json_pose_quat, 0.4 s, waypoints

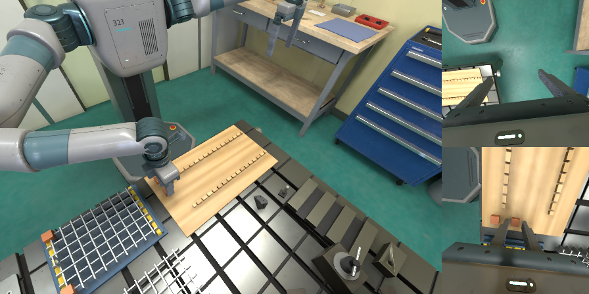R 585 -222 50, 0 0 -100, 100 -4 0, 36. L 480 449 300, 0 0 -100, 0 100 0, 128. Base. Camera 907 -340 662, -42 48 -77, 69 72 8
{"right": {"position": [0.585, -0.222, 0.050], "rotation": [0.001, -0.720, -0.694, 0.001], "gripper": 0.036}, "left": {"position": [0.480, 0.449, 0.300], "rotation": [0.001, 0.000, -1.000, 0.000], "gripper": 0.128}, "base": [0.000, 0.000, 0.000]}

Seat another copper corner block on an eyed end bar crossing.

{"right": {"position": [0.584, -0.224, 0.034]}}
